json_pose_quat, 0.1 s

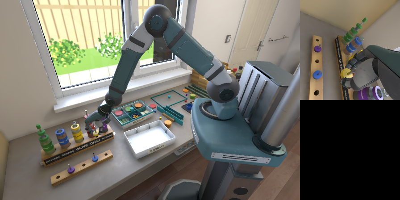R 615 10 959, 0 0 -100, 100 -1 0, 24, tips 15 27 124, 21 66 125, 4 66 125. Base. Camera 281 555 1518, 9 -84 -53, -99 -11 2
{"arm": {"position": [0.615, 0.010, 0.959], "rotation": [0.000, 0.710, 0.704, 0.000], "gripper": 0.024, "thumb": [0.015, 0.027, 0.124], "index": [0.021, 0.066, 0.125], "middle": [0.004, 0.066, 0.125]}, "base": [0.000, 0.000, 0.000]}

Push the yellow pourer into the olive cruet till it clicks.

{"arm": {"position": [0.663, -0.004, 0.998], "rotation": [0.000, 0.719, 0.695, 0.000], "gripper": 0.009, "thumb": [0.016, 0.041, 0.120], "index": [0.021, 0.057, 0.123], "middle": [0.004, 0.061, 0.124]}}
